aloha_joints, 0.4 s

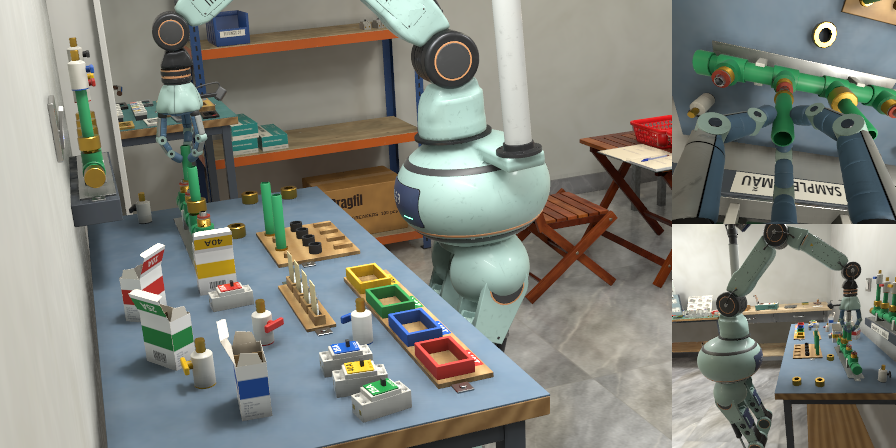R joints 5 32 89 0 54 -76, 550 -49 175, 1 -1 -100, 32 95 -1, 14, tips 0 -16 145, 13 8 145, -13 7 145. Torso joints 319. Base. Camera 714 1767 574, -24 -92 -30, -96 27 -8
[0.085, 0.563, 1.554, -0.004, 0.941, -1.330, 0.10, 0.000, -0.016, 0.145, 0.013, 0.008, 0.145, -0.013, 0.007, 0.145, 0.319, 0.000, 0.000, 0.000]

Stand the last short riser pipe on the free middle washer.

[0.085, 0.575, 1.563, -0.004, 0.919, -1.331, 0.00, 0.000, -0.006, 0.141, 0.000, 0.000, 0.138, 0.000, 0.000, 0.138, 0.319, 0.000, 0.000, 0.000]
